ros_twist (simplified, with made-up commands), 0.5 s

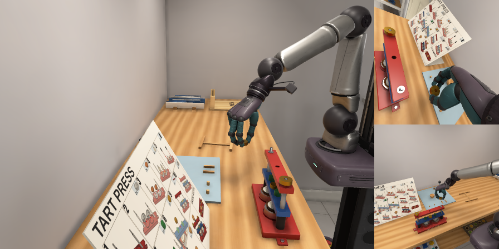R 439 233 159, 0 0 -100, 75 66 0, 21, tips 15 27 124, 24 62 125, 6 64 125, -10 42 57, -22 41 51. Base. Camera 540 1052 488, 8 -94 -32, -100 -9 0

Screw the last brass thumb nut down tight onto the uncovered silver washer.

twist: {linear: {x: -0.118, y: 0.051, z: 0.053}, angular: {x: -0.01, y: 0.00, z: 0.57}}
gripper: {position: 0.007}
thumb: {thumb_x: 0.000, thumb_y: 0.000, thumb_z: 0.000}
index: {index_x: 0.000, index_y: 0.000, index_z: 0.000}
middle: {middle_x: 0.000, middle_y: 0.000, middle_z: 0.000}
ring: {ring_x: -0.002, ring_y: 0.003, ring_z: -0.002}
little: {little_x: 0.000, little_y: 0.000, little_z: 0.000}
cmd_vel: {linear: {x: 0.000, y: 0.000}, angular: {z: 0.000}}
